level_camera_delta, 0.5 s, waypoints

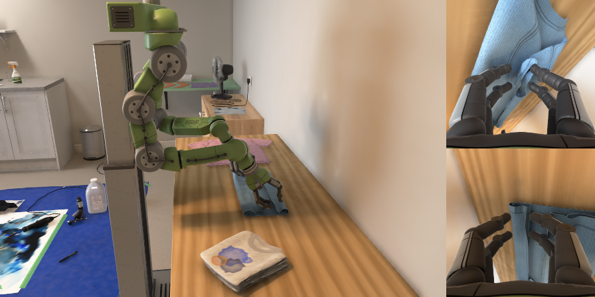R 189 639 1194, 57 82 3, -82 57 -4, 31, tips 19 -24 147, 18 23 147, -18 23 147, -18 -24 147. L 107 636 1471, 52 85 3, 71 -45 54, 30, tips 18 23 147, 18 -23 147, -18 -23 147, -18 23 147. Base. Camera 688, 0 34 94, 100 1 0

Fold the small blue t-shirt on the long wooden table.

R468448498511521526499t500500500i500500499m500500500r500500500 L480441489510522523501t500501500i500500500m500500500r500500500 B500500500
